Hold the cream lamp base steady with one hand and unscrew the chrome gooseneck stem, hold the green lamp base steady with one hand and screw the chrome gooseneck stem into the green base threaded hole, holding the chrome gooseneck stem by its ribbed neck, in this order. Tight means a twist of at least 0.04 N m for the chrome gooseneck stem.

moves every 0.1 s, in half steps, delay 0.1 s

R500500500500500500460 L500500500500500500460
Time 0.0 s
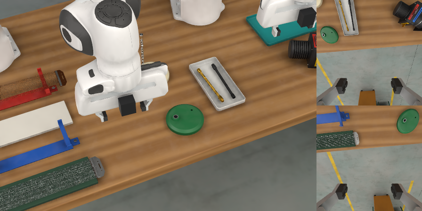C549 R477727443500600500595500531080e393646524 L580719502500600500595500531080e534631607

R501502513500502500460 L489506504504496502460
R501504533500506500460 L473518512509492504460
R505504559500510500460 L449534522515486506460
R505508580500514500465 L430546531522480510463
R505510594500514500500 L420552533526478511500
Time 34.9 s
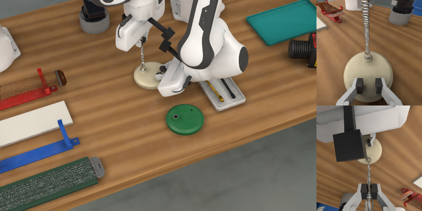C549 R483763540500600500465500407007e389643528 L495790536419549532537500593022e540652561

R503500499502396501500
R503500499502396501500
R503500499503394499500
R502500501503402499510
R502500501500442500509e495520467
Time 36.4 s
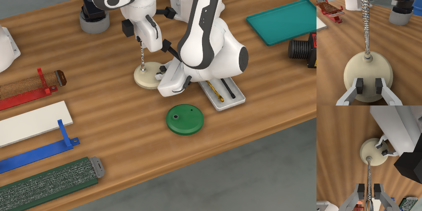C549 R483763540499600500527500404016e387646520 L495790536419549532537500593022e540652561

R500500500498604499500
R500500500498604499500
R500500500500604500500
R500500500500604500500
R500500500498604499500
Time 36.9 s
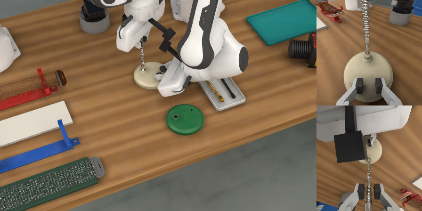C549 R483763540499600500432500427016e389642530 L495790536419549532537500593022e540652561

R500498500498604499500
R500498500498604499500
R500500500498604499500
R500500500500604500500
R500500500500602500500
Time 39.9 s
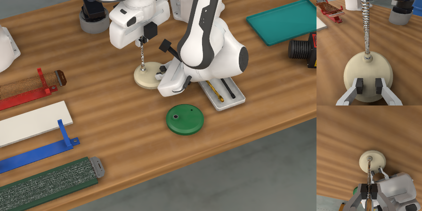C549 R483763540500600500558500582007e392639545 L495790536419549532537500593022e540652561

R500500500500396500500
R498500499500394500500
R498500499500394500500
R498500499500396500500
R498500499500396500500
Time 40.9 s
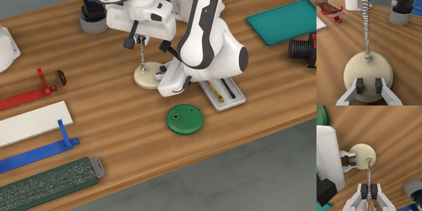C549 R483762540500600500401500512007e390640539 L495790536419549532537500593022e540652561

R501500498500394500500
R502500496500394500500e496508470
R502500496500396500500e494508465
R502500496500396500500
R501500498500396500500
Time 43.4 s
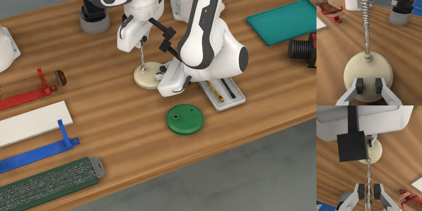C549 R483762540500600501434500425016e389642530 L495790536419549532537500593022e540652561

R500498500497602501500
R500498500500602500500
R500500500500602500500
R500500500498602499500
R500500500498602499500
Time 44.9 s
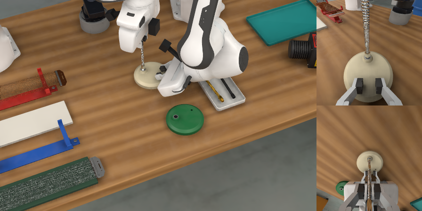C549 R483762540500600500547500589015e391639545 L495790536419549532537500593022e540652561

R500500500
R500500500500488500500
R500500500500452500500
R500500500500418500500
R500500500500402500500
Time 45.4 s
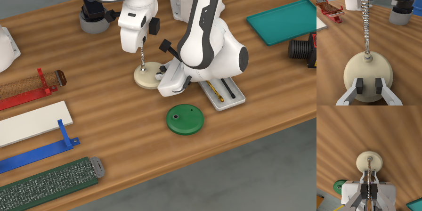C549 R483762540500600500514500599007e391639544 L495790536419549532537500593022e540652561

R500500500500398500500
R500500500500396500500
R500500500500396500500
R501500498500396500500
R501500498500396500500
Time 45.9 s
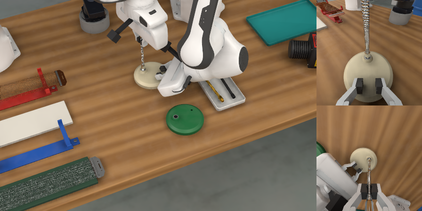C549 R483762540500600500423500564007e391639541 L495790536419549532537500593022e540652561

R501500498500398500500
R501500498500398500500
R501500498500396500500
R501500498500396500500
R501500498500396500500
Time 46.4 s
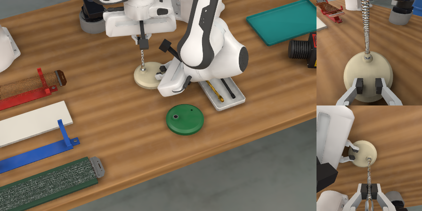C549 R483762540500600500405500468007e390640536 L495790536419549532537500593022e540652561

R501498498500396500500
R501498498500398500500e492510464
R501498498500398500500e491512459
R501498498502396501500e492514462
R501498498502396501500
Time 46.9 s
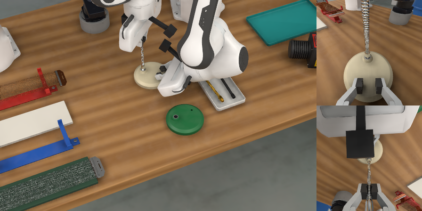C549 R483762540500600500478500403007e388643526 L495790536419549532537500593022e540652561

R500496500500398500500
R500496500500398500500
R500500500502396501500
R500502500502404501500e493532447
R500500500500442500500e494524463
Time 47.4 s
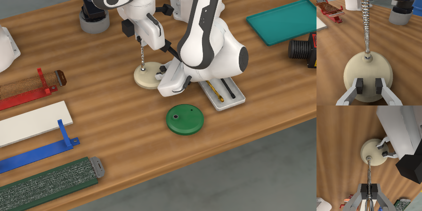C549 R483762540500600500570500428007e385649514 L495790536419549532537500593022e540652561

Re499508487
hold
hold
R500494500 L499502502
R501486498e491504490 L501494498
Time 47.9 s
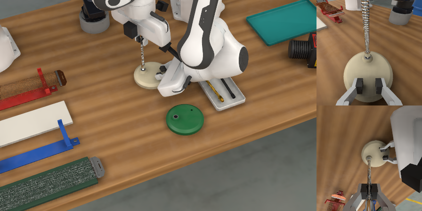C549 R483761540500600500575500434007e385650512 L495790536419550532537500593022e540652561

R505476489500504500500e486510481 L507480490500498500500
R513470475500510500500e487506486 L517468477500496500500
R525470452501514503500 L531464453500494500500
R536474431501518503500 L543466431499494502500
R541482420500520500500 L551474422501492503500
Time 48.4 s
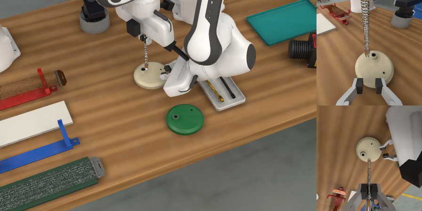C549 R488754530499600501567501426007e382653508 L501782526418550529533500594022e542649565

R541488420498520499500 L551484422501492503500
R540494417498520499500 L549490421501492503500
R542500418498518499500 L549494421499492502500
R543506416499518497500 L551500422499492502500
R541510420498516499500 L548504423501492503500
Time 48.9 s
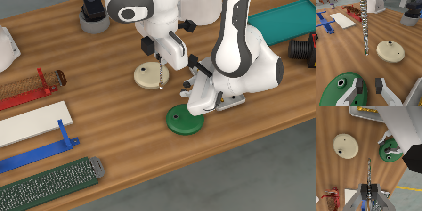C549 R500753507499600501553501415007e388659504 L515779505416548523527500596022e548655559

R535514428498514499500 L542508433501492503500
R531518444498512499500 L536512446499492502500
R522520459498508499500 L523516462499494502500
R512520477498504499500 L514518478
R507514490 L507514490
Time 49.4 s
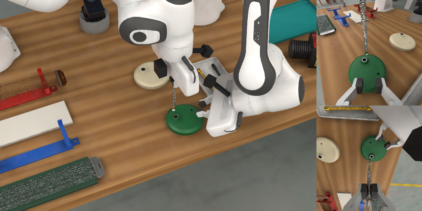C549 R506758493499600500544501410007e394667501 L524783491414547519522499598022e553663553

R503508497 L503508497498498499500
hold
R500502500 L498500499500498500500
hold
R500500500
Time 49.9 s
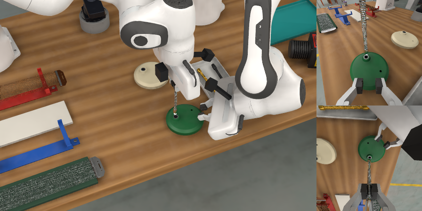C549 R507759492500600500544500410007e395667500 L524784491414547518520500598022e553664553

L499502502
L488506502
L478512501
L475520502
L483522504
L491516501
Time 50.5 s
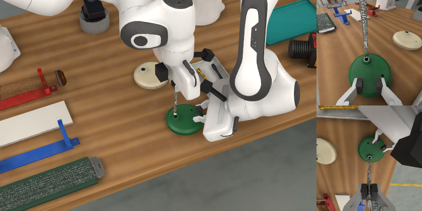C549 R507759492500600500544500410007e395667500 L520787491414547518520500598022e552666551

L498510499
L500508500
L502506501
L501506503
L501506503
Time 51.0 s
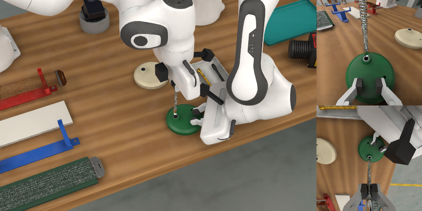C549 R507759492500600500544500410007e395667500 L519790492414547518520500598022e552667550

L501508503
L500510504
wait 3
R501508498
R502514496
R501516498
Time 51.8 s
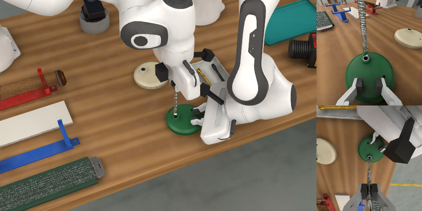C549 R507760492499600500544500410007e395668500 L519790492413547518520500598022e553667551

R500510500
R500508500
R500506500
R500504500
R500504500
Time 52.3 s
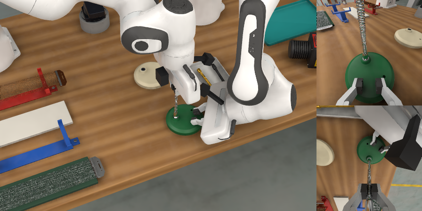C549 R507762492500600500544500410007e396669500 L519790492413547518520500598022e553667551

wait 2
R500504500500544500500
R500504500500588500500
R500504500500602500500
R500504500500602500500
R500504500500600500500
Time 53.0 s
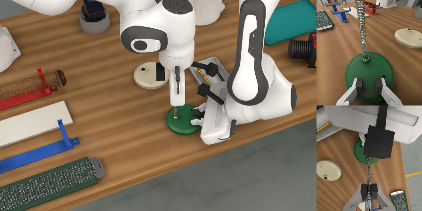C549 R507762492500600500482500402007e397665504 L519790492413547518520500598022e553667550

R500504500500600500500
R500504500499602502500
R500504500499602502500
R500504500499600502500
R500504500500600500500
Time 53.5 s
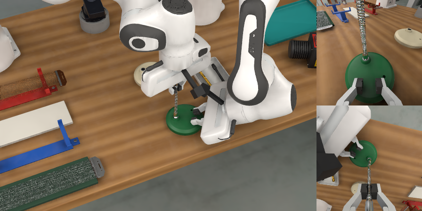C549 R507762492500600500408500461007e401661511 L519790492413547518520500598022e553667550

R500504500500600500500
R500504500499602502500
R500504500499602502500
R498504499500600500500
R498504499500600500500
